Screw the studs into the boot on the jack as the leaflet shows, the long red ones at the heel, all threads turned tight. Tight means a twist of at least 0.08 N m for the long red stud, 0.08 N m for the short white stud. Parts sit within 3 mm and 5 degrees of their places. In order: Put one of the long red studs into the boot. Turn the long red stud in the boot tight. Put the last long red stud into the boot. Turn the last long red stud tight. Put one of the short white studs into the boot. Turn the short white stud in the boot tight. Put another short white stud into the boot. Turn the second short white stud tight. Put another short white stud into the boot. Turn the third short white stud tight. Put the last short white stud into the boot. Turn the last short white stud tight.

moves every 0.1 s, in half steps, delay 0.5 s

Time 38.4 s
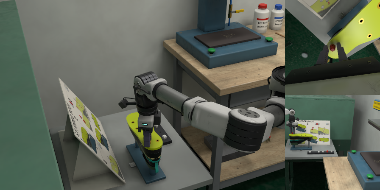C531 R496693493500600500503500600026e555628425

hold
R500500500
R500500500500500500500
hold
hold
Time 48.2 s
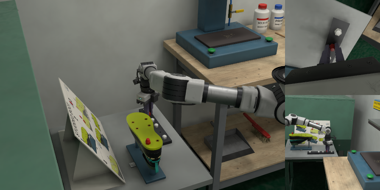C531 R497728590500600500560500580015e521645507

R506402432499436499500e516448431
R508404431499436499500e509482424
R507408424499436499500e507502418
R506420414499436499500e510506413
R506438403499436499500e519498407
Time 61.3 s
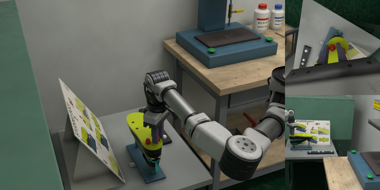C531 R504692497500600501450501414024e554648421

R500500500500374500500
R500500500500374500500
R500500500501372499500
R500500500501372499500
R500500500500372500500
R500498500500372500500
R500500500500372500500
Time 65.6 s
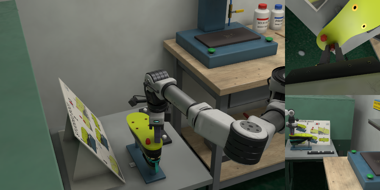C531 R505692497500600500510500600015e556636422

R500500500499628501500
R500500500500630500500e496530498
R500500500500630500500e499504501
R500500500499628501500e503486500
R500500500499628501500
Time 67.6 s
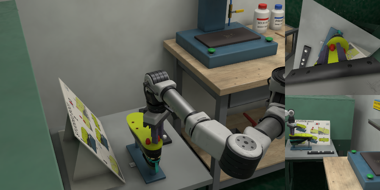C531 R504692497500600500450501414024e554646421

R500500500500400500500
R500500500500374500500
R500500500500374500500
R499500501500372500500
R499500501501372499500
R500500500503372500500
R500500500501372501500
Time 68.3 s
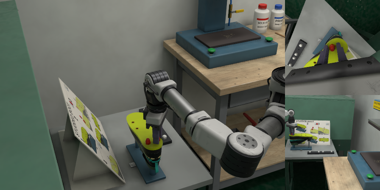C531 R504692497500600500480500402024e554644421

R500500500500372500500
R501498501501372499500
R500500500501372499500
R500500500500372500500
R500500500500372500500
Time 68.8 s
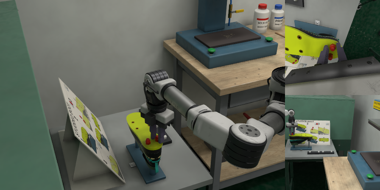C531 R504692497500600500572500431024e555638422

R500500500500372500500e504484502
R500498500501372501500e501498499
R500500500501372501500
R500500500500372500500e500500500
R500500500501372499500e500502500
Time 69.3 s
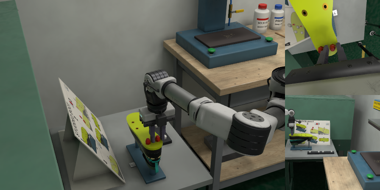C531 R504692497500600500589500545024e557629423

R500500500501372499500e500506497
R500500500500372500500e499500501
R500500500500372500500
R500500500500376500500e499504499
R500500500500396500500e499510496
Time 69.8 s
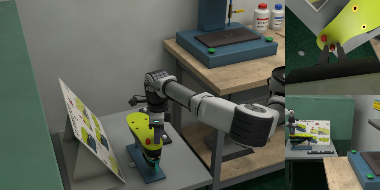C531 R504692497500600499498501600024e558626424

R500500500500422500476
R500500500500450500500
R500500500500470500500
R500500500500486500500
hold
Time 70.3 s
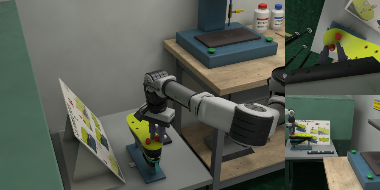C531 R504692496500600500409500542024e558625424

hold
hold
hold
hold
R500500500500550500500
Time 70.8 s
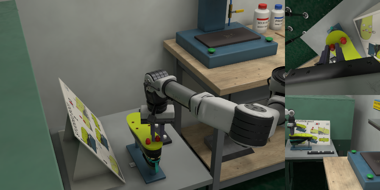C531 R504692497500600500400500501016e558625424

R500500500500600500500
R500500500500626500500
R500500500500626500500e490542492
R500500500500628500500
R499500499500628500500
R499500499499628501500
R499500499499628501500
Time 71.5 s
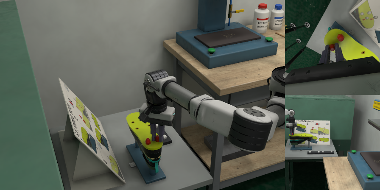C531 R504692497500600500410500543015e558627423

R499500499500628500500
R499500499500628500500
R499500499499628501500
R499500499499628501500
R500500500499628501500
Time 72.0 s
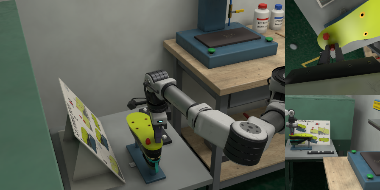C531 R504692497500600500499500600015e556636422

R499500499499628501500
R499500499499628501500
R500500500499628501500e501498499
R500500500499628501500e501488501
R500500500499628501500
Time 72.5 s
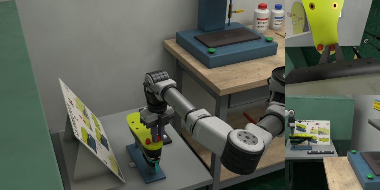C531 R504692497500600500590500544015e554643421

R500500500500628500500
R500500500500628500500e500510497
R500500500499628501500e503484500
R500500500499624501500
R500500500500604500500
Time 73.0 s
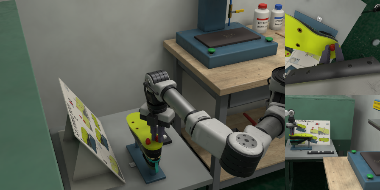C531 R504692497500600500585500448015e554645421

R501500499500578500510
R501500499500550500509
R501500499500530500500
R501500499500516500500
hold
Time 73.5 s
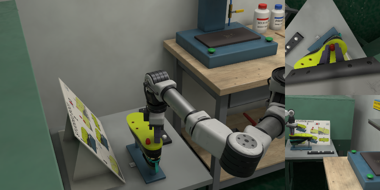C531 R504692497500600500482500402015e554645422

hold
hold
hold
R499500501500452500500
R499500501500404500500
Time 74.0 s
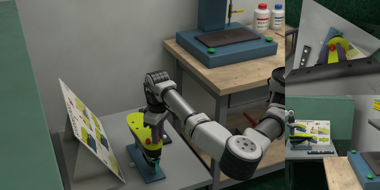C531 R504692497500600500449500414024e554648421

R500500500500378500500
R500500500500376500500
R500500500501376499500
R500500500501376499500
R500500500500376500500
R500498500500378500500
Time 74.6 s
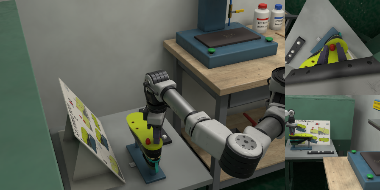C531 R504692497500600500489500401024e554646422

R500500500501378501500
R500500500501376501500
R500500500500376500500
R500498500501376499500
R499500501501378499500
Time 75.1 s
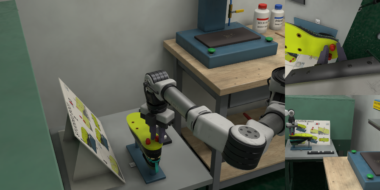C531 R504692497500600500583500444024e555639422

R500500500500378500500
R500500500500376500500
R501500501501376501500e504486502
R500500500501376501500e500504497
R500500500500382500500
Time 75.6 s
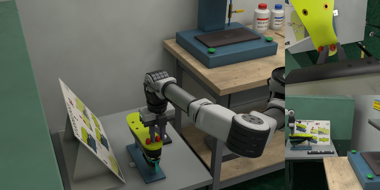C531 R504692497500600500593500537024e557631423

R500500500500400500500e500500500
R500500500500424500476e496518496
R500500500501450499500
R500500500500470500500
R500500500500486500500
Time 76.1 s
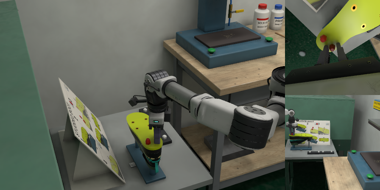C531 R504692497500600500501500600024e558626424

R500500500
hold
hold
hold
hold
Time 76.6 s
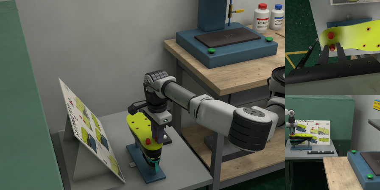C531 R504692497500600500451500587017e557627424

R500500500500544500500
R500500500500590500500
R500500500500614500500
R500500500500616500500
R500500500500616500500
R500500500500616500500
R500500500500616500500
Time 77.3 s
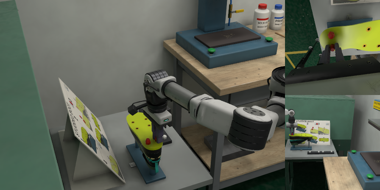C531 R504692496501600499459501591015e557628424

R500500500500618500500
R500500500500618500500
R500500500500616500500
R499500499499616501500
R499500499499616501500
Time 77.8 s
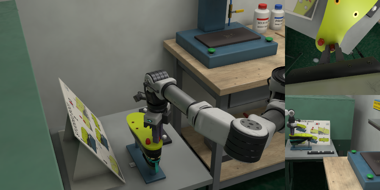C531 R504692497500600500555500583015e556635422

R499500499500616500500
R500500500500616500500
R500500500500616500500
R500500500500616500500
R500500500499608501500e501496499
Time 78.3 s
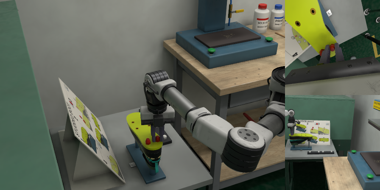C531 R504692497500600500600500506015e554642422

R499500499499598501500e503484500
R499500499500586500500
R499500499500574500500
R500500500500560500500
R500500500500550500500
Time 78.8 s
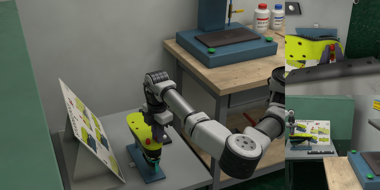C531 R504692497500600500549500413015e553647422

R500500500500540500500
R499500499500532500500
R499500499500524500500
R499500499500518500500
R500500500500512500500
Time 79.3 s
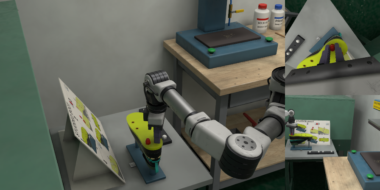C531 R504692497500600500480500402015e554647422

hold
hold
R499500499500500500510
R499500499500500500509
hold
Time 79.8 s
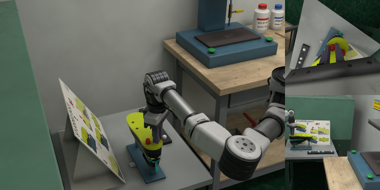C531 R504692497500600500455500411015e553648422

hold
hold
hold
R501496501500498500500
R501480501500494500500
R501462504500488500500e500472503
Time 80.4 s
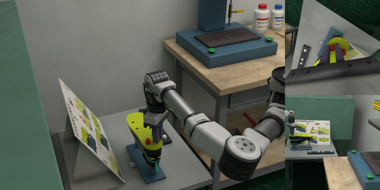C531 R504692497500600500453500412022e553648422

R504452526500480500500e495434515
R510452556500474500504e482426530
R514466587500470500500e462438551
R516482607500466500500
R518500616500462500500
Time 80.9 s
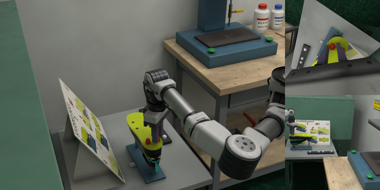C531 R504691497500600500454500411024e553647422

R520512617500462500500
R518526616503462500500
R516542610503462500500
R515562597501462501500
R513580583500462500500
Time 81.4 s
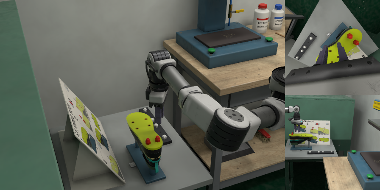C531 R507682515500600500479500402028e546633431

R509598557501462499500
R504608534503464500500
R501602513501474501500
R500586503501484501500
R500566500
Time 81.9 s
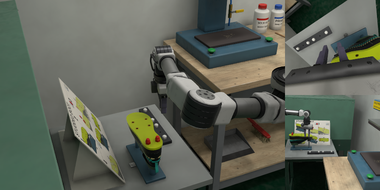C531 R511692542500600500513500401028e532630452

R500548500
R499524499
hold
R500500500
hold
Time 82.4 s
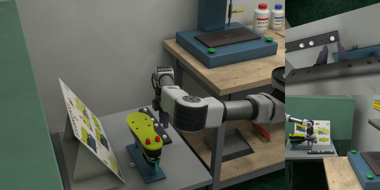C531 R512716548500600500535500406028e526640460

hold
R500516500
R501534501
R503540503
R503532503
R501524501
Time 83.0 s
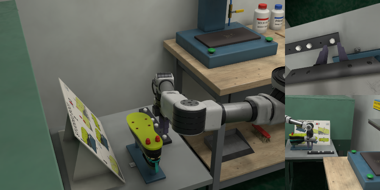C531 R512721548500600500535500406028e526643460

R500520500
R500514500
R500510500
hold
hold
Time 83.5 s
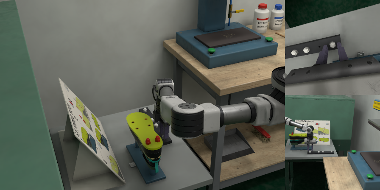C531 R513728549500600500535500406028e525646461

R500500500500500500472
hold
hold
hold
hold
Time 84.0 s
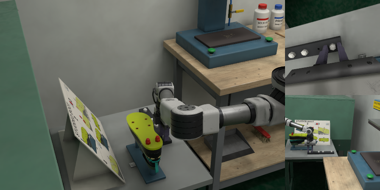C531 R513731549500600500535500406028e524648462

hold
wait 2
R500482500
R501460499
R501434499
R501418501
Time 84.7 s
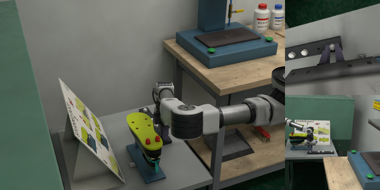C531 R513731549500600500535500406015e524648462

R500400500499494499500
R500392500499480499500
R499404496500442500500
R499424496500404500500
R496438496501384499500
R495442494501380499500e512470495
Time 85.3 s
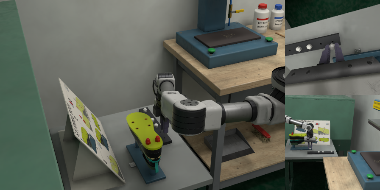C531 R513719549499600500535501406015e526642460

R492446488501378499500e511484488
R489450485501378499500e505502487
R483454478500378500500e509494486
R477462472499378499500e506502483
R472470466499376499500e511496479
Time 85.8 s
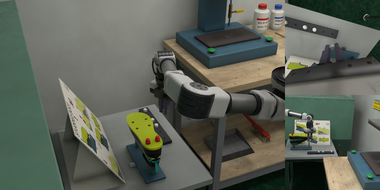C531 R512697548499600500581500441015e530627460

R469480463501378499500e517486477
R468488459500378500500e514498474
R465494456500378500500e514500474
R464500457500378500500e514496477
R464500457500378500500e511504476
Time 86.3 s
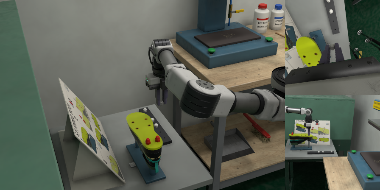C531 R509684544500600500590500543015e532625456

R467500457500378500500e511504479
R467504457500378500500e515492481
R464504457500378500500e511500482
R465504459500382500500e508508482
R468506459500394500500e509506483
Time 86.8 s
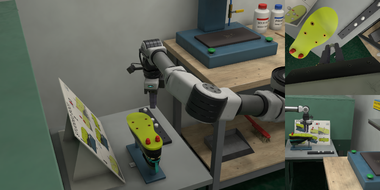C531 R501681533500600500506500600015e536624450

R471508462500412500500e512492489
R476512470500438500500
R480514478500462500500
R488512487500482500500
hold
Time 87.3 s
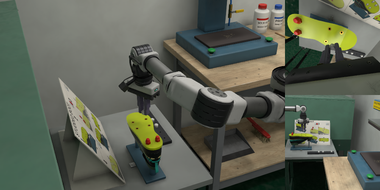C531 R492682523500600500415500553015e538625444

hold
hold
R500512500500496500500
R500524500500494500500
R500528500500492500500
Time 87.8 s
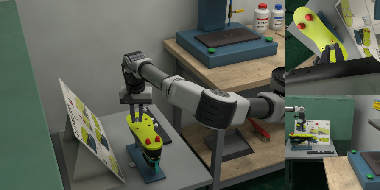C531 R486685515500600500400500506015e540625442

R499522501500494500500
R500516500
R500514500
R500512500
R500508500
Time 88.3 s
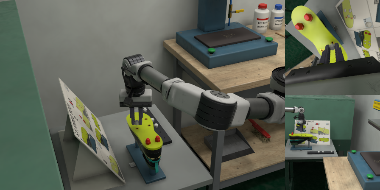C531 R486688515500600500400500503015e540626442

R500504500
hold
hold
R499502499500548500500
R499502499500598500500
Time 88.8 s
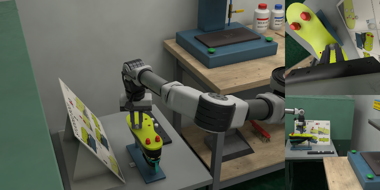C531 R486692515500600500400500501015e539627442

R499502499500626500500
R499502499500628500500
R499502499499630501500
R499502499499630501500
R497502500499630501500
R497502500500628500500
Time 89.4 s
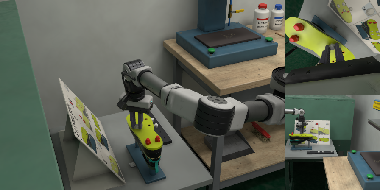C531 R486692515500600500409500542015e539629442

R497502500501628501500
R497502500500630503500
R497502500500630503500
R497502500501630501500e496526498
R497502500500628500500
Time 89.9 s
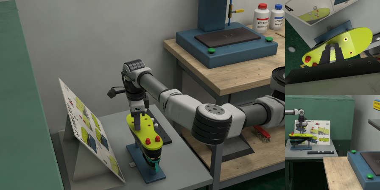C531 R486692515501600500499500600015e538635441

R499502501500628500500
R499502501501630501500
R499502501501630501500
R499502501500630503500
R500502500499630501500
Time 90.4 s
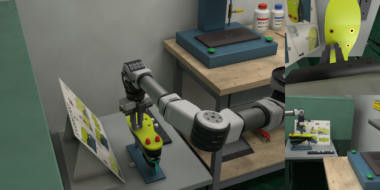C531 R486692515500600500590500544015e537641440

R501502501499630501500
R501502501500628500500
R501502501500628500500
R501502499500626500500
R501502499500606500500
